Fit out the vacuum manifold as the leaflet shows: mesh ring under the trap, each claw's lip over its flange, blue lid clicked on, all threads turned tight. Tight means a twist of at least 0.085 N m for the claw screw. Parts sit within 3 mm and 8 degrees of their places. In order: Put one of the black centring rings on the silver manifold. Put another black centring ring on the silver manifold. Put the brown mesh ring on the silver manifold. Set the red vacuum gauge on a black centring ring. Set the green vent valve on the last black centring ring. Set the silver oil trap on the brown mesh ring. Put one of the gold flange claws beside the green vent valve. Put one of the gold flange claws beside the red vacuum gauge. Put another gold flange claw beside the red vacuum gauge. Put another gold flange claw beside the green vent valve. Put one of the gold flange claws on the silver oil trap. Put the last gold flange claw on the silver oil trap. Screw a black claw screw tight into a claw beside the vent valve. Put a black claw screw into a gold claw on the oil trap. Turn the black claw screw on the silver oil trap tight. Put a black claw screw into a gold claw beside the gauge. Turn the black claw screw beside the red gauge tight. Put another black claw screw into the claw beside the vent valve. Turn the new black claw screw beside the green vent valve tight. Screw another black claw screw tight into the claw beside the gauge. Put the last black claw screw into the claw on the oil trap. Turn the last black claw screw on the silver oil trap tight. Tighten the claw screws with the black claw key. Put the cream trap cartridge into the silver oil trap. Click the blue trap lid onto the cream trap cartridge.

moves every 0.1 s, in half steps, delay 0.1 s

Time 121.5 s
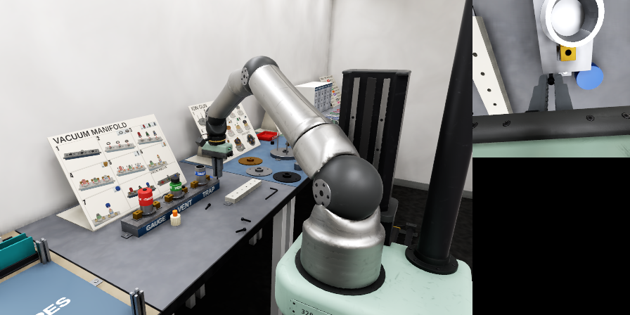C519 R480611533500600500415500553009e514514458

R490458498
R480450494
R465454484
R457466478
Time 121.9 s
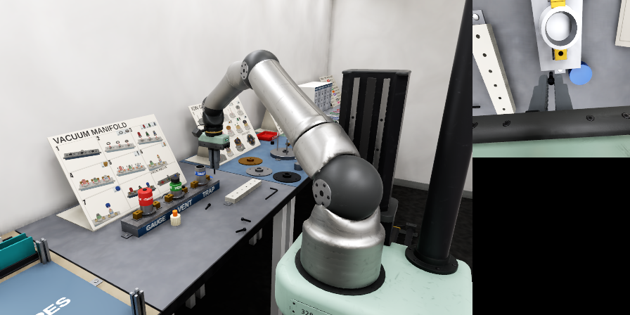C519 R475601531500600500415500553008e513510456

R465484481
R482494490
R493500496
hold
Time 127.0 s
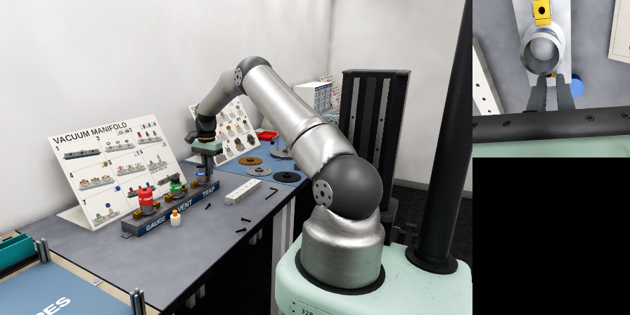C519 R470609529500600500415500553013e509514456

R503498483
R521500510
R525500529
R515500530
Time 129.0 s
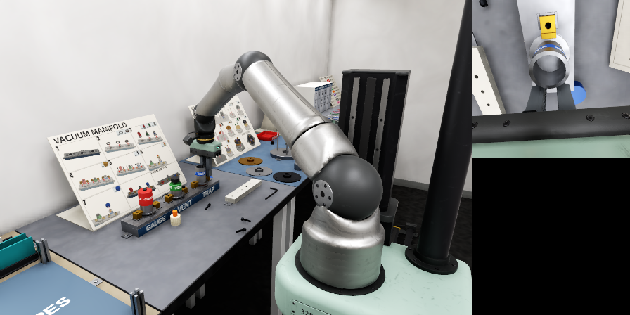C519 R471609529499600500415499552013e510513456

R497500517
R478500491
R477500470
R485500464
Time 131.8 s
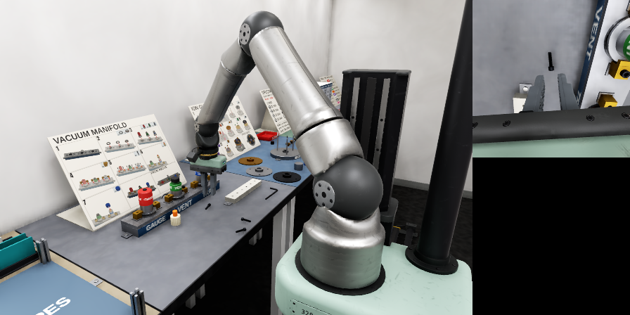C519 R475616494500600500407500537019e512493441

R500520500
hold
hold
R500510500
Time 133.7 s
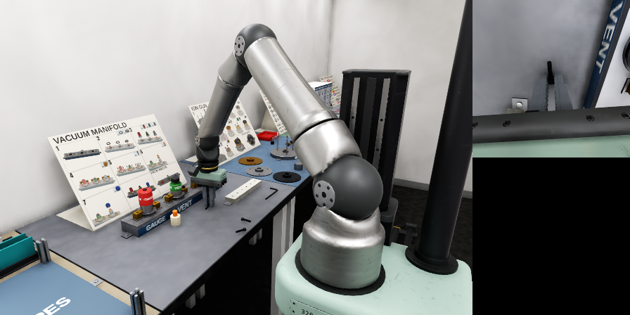C519 R475623494500600500407500536009e511497444

R501450504
R504444513499502499500
R508458537499504499500
R514482564500506500500
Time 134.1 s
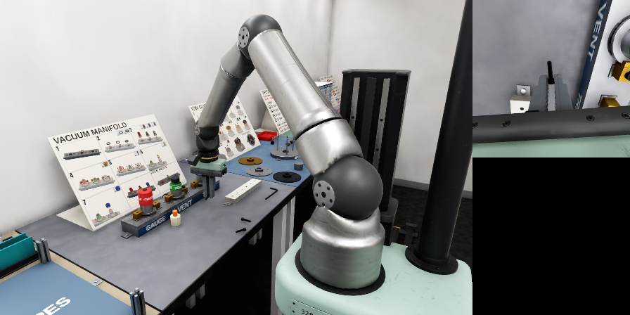C519 R476612496500600500407500537009e513493442

R523498591500510500500
R527500607500512500500
R527500612500510500500
R527500612501510501500
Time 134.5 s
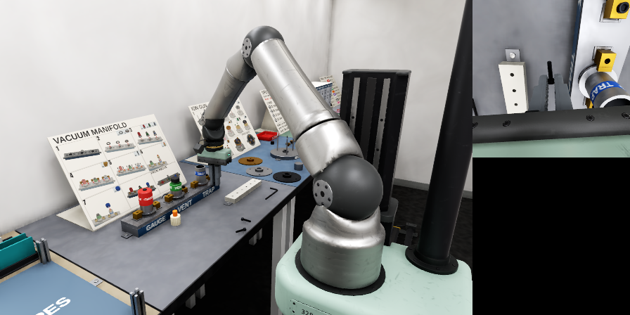C519 R481611517500600499410501544009e516504452

R527500610503512500500
R526502602501510499500
R518506580500508500500
R510510551501506501500
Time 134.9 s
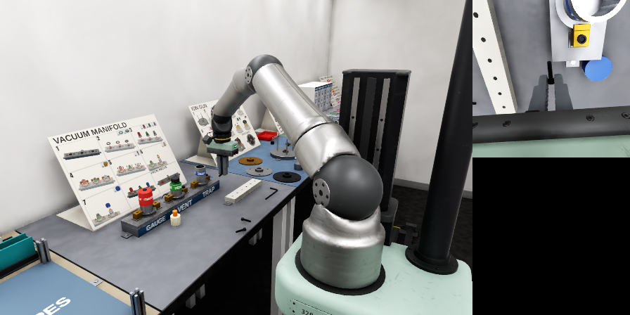C519 R486611540501600499414501551009e517521463

R495522513
R485534484
R481534474
R484526477
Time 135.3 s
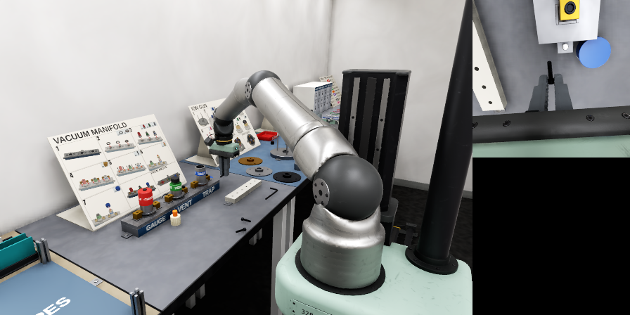C519 R485617541500600500415500552009e516523464

R489512483
R492500488
R495484489
R492474488
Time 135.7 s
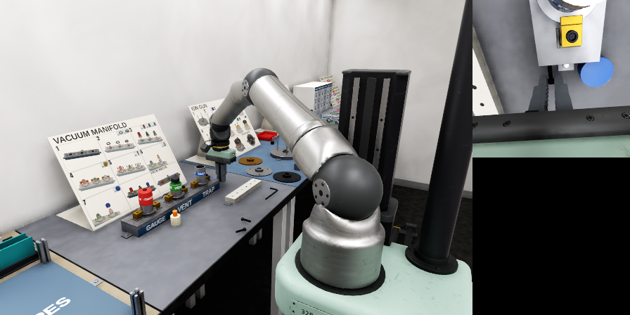C519 R483619538500600500415500553009e515521462

R488472481
R485476478
R484484477
R486486480
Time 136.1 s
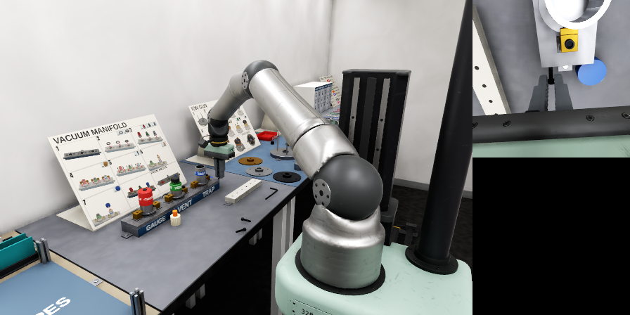C519 R481613535500600501415500553009e514516459

R493478490
R500462500
R504438507
R505418509
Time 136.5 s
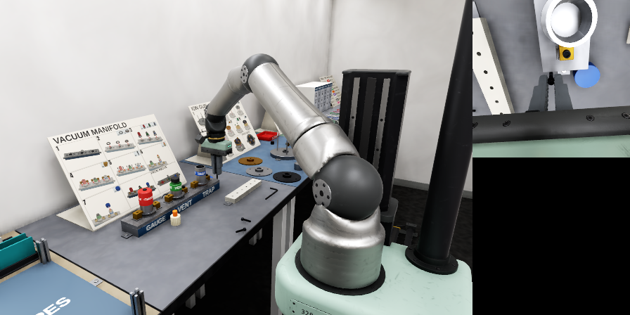C519 R480607533500600500415500552009e515512457

R494412494
R478420471
R456444442
R441470418
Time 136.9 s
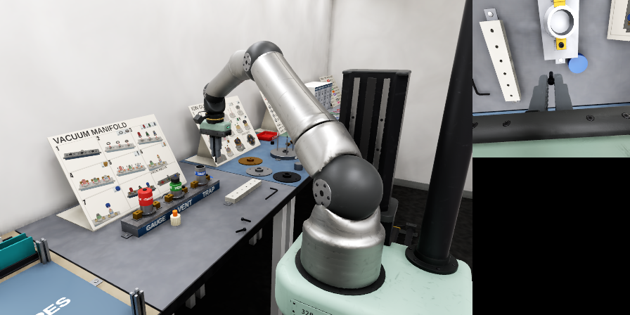C519 R477589530500600500415500553008e514502450

R432488405
R429496402
R429500402
R427500401
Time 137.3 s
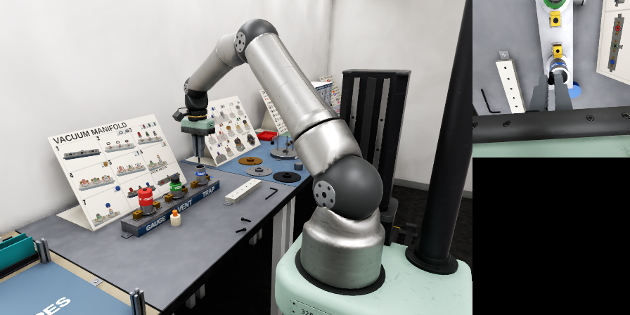C519 R462586509500600500415500552008e508492438

R427500401
R430502401
R430504404
R433510409
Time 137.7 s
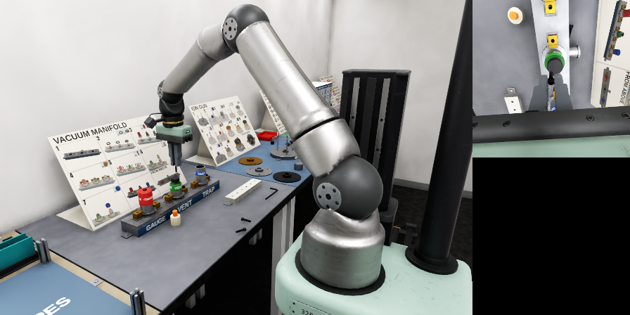C519 R446587487500600500415500553008e502488427

R451534431
R469558455
R484558480
R496542493
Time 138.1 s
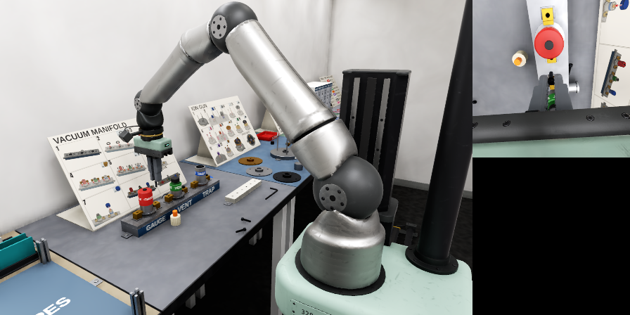C519 R436595473500600500415500552008e496491425

R501520501
R501508501
hold
hold
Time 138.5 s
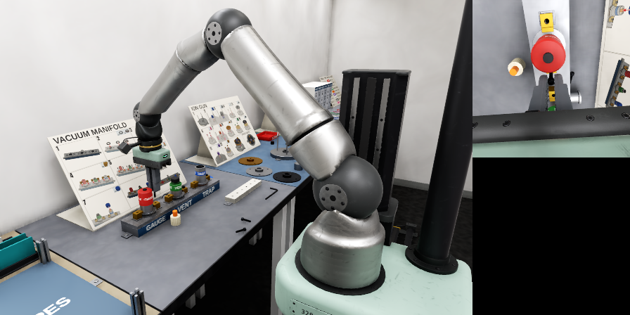C519 R436600473500600500415500552008e495492426

R500510500
R500522500
R500532500
R500534500
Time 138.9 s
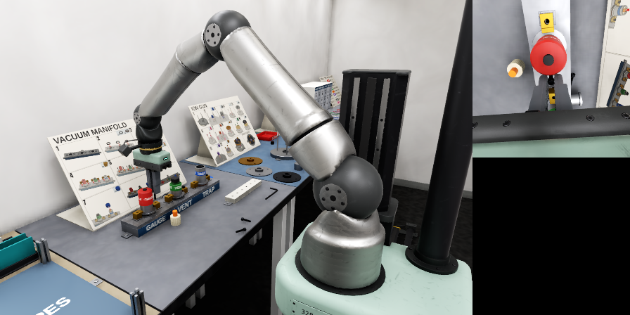C519 R436603473500600500415500552008e494494427

R500532500
R500526500
hold
R499504499
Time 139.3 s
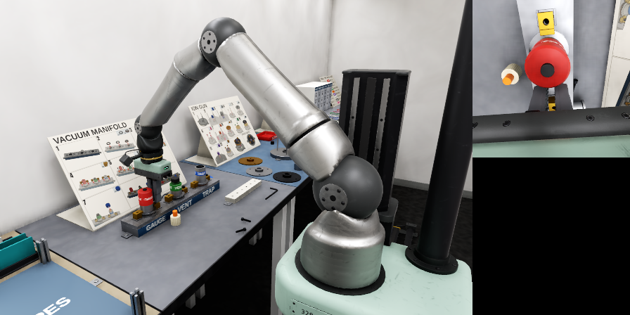C519 R436609473500600500415500552009e492496428

hold
hold
R499500499500500500510
R499500499500500500504
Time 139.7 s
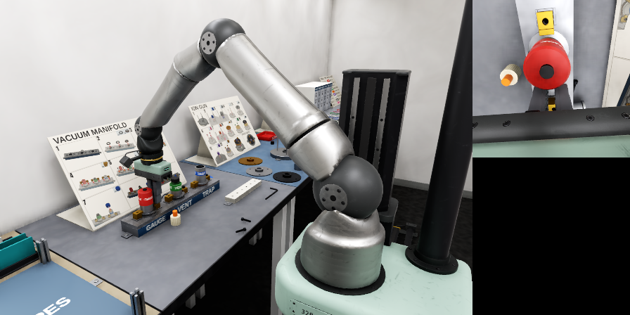C519 R436609473500600500415500553009e492496428

R500500500
hold
hold
hold
R501500510
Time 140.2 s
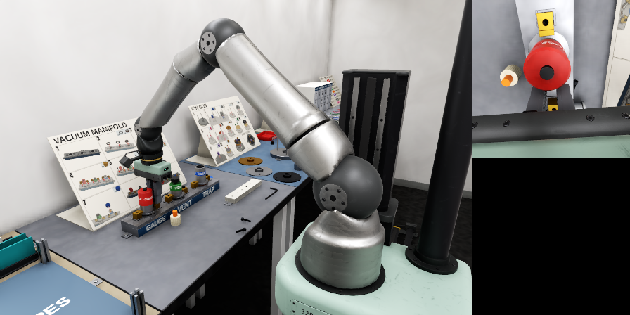C519 R436609473500600500415500552012e492496428

R501500518
R493500504
R485498487
R492498480
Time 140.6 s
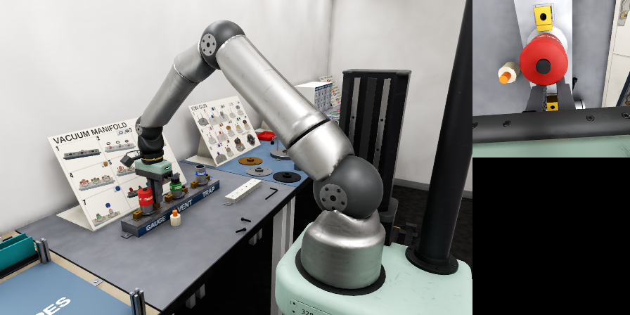C519 R436609474501600500415501553014e492497428

R506498486
R520500506
R522500526
R515500527
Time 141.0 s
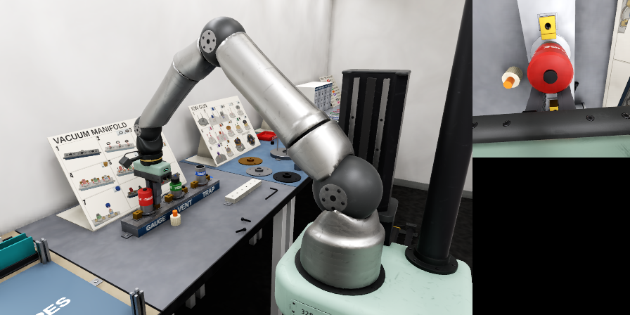C519 R436609473499600500415499552014e493495428

R497500517
R479500492
R477502473
R487500466
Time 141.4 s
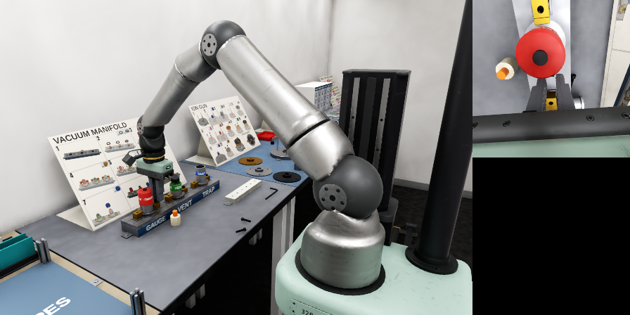C519 R437609476501600500415501553014e492497429

R501500477
R521500508
R525500529
R513500529
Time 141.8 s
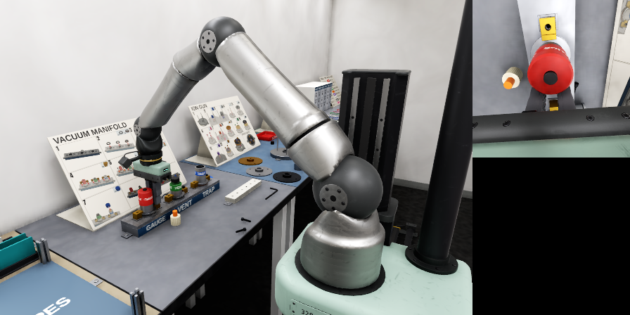C519 R436609473499600500415499552014e493495428

R497500517
R480500491
R479500473
R487500466
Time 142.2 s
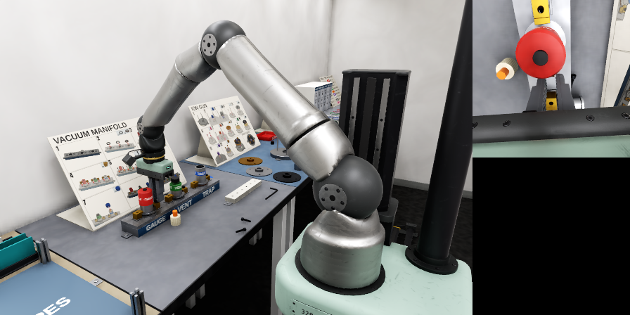C519 R436609475501600500415501553013e492497428

R502500482
R520500509
R525500529
R515500527
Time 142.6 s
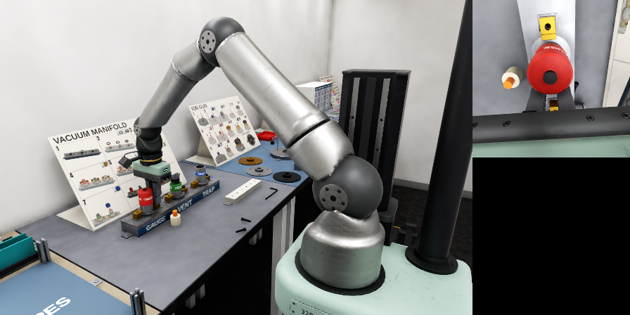C519 R436609473500600500415499552014e493496428

R495500515
R479500492
R478502471
R487500466
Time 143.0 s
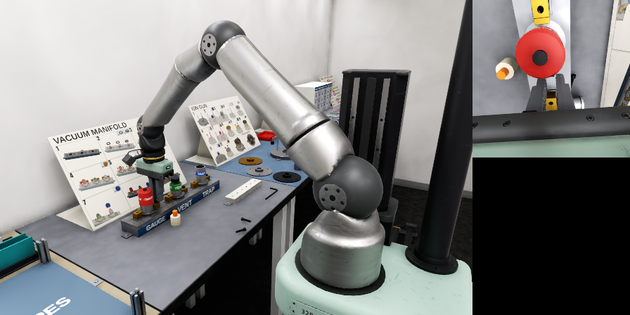C519 R437609476501600500415501553013e492497428

R502500479
R522500509
R523500527
R513500529
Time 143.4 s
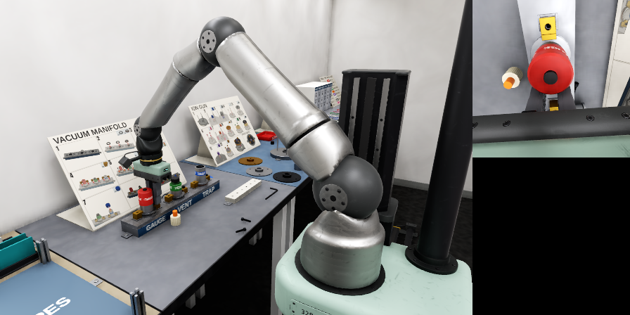C519 R436609473500600501415499552014e493495428

R497500517
R480500491
R478500471
R487500466
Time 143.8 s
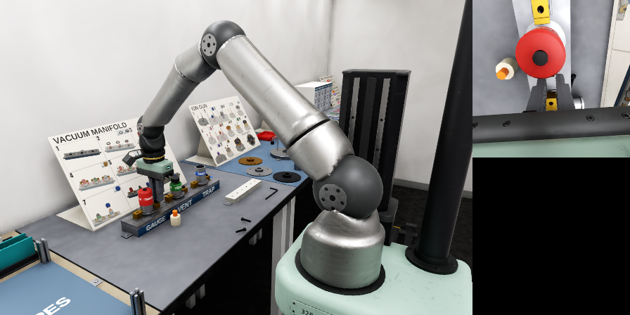C519 R436609475501600500415501553013e492497428

R502500482
R521500510
R525500529
R514500526
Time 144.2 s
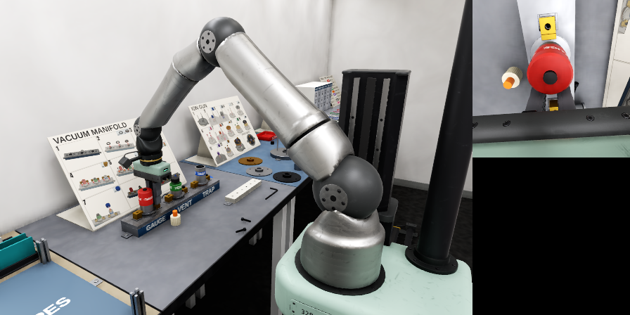C519 R436609473499600500415499552014e493496428

R495500515
R479500492
R478500474
R488500467
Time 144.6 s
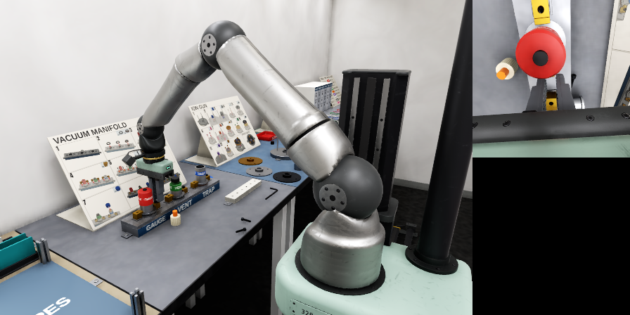C519 R436609475501600500415501553014e492497428

R502498479
R518500508
R523500527
R515500527
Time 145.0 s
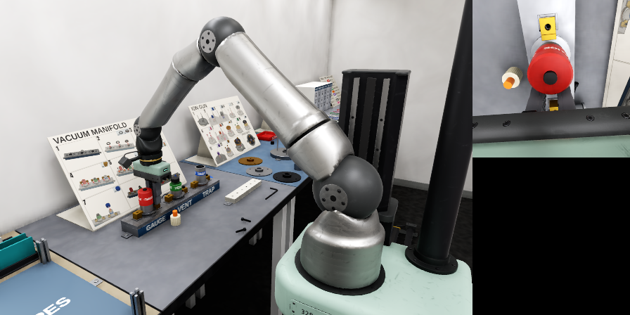C519 R436609473499600500415499552014e493495428

R498500518
R482500495
R478502474
R487500469
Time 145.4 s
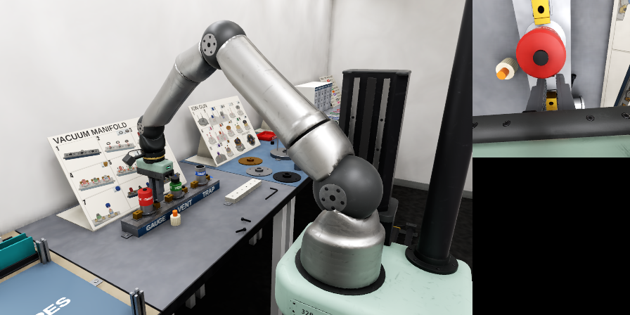C519 R437609476501600500415501553014e492497429

R495500469
R510498502
R511500523
R508500517
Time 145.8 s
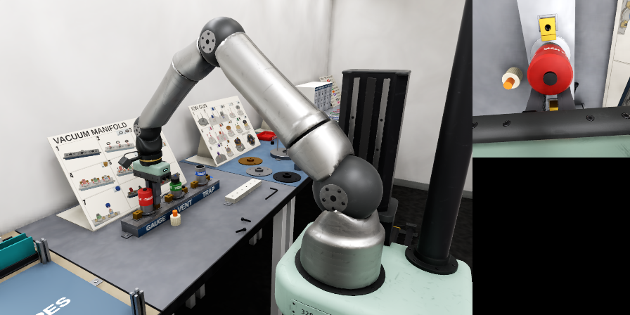C519 R436609473500600500415500552013e493496428

R503500506
hold
hold
R500486500
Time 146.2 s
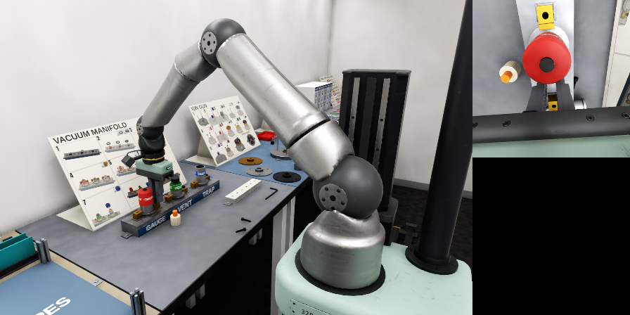C519 R437609474500600500415500552012e493496429

R504470499500502500500
R524464494500508500500
R547468486500514500503
R574480476500520500500
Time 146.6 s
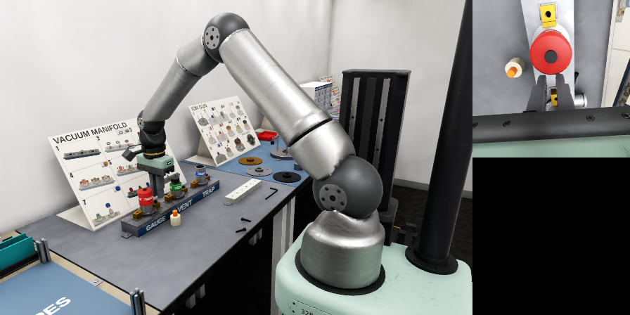C519 R440603473500600500417500556013e497490425

R597494471500526500500
R607500470500528500500
R610500467499530499500
R610500467499530499500
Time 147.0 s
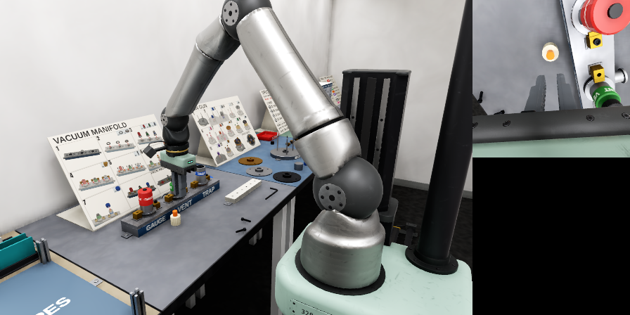C519 R462602467500600500430499571015e509479419

R608500466500530500503
R608498466499530499500
R610502467499528499500
R601514470499526499500
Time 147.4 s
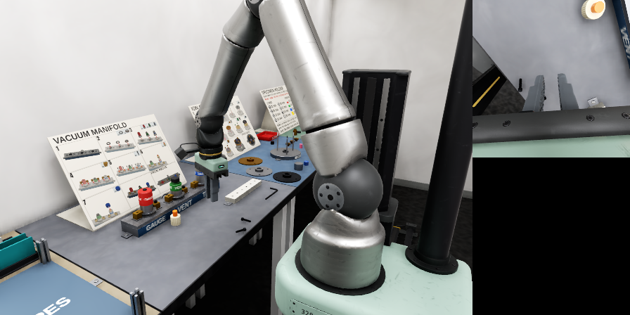C519 R486601459500600500448500586018e520472412

R588530474499524499500
R561554480500518500500
R536572488500510500500
R516562496
